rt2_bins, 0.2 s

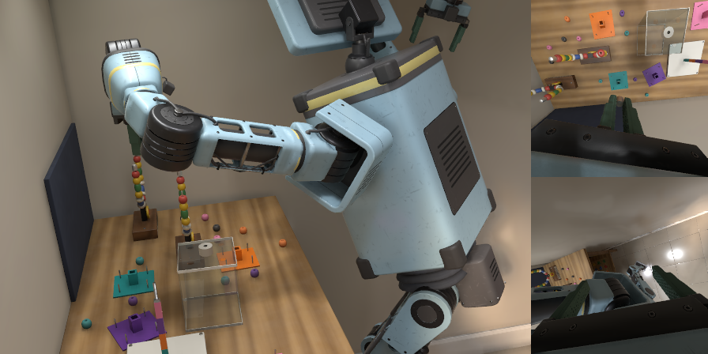R 31 -380 483, 35 -1 -94, -77 -57 -28, 110. L 476 362 357, 0 0 -100, -38 92 0, 13. Base. Camera -442 1252 765, 51 -78 -37, -85 -52 -6

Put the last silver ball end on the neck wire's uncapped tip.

0 128 128 128 128 128 128 0 124 94 132 129 128 153 255 128 128 128
